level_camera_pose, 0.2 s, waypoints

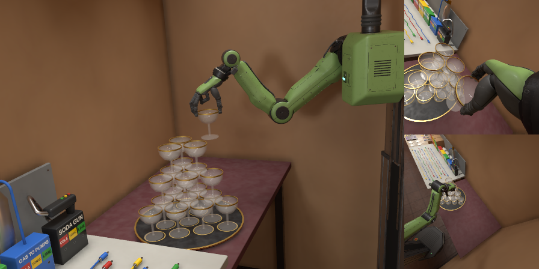R -7 374 1621, 0 100 0, -99 0 -11, 77, tips 14 1 125, 24 92 126, 6 93 125, -10 43 56. Base. Camera 774, -2 28 96, 100 8 0
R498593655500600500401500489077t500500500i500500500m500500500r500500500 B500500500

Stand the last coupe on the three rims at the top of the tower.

R493585646500600500402500479062t500515501i499493501m500492500
